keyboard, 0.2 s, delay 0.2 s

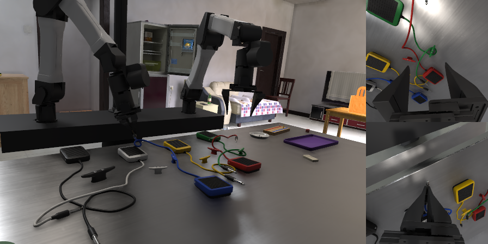R -149 241 870, 30 95 2, 93 -30 20, 5. L 198 150 876, 0 100 -9, 99 -2 -12, 75. Camera 1088, 2 22 98, 100 -7 0

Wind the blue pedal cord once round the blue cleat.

R> a1 x4
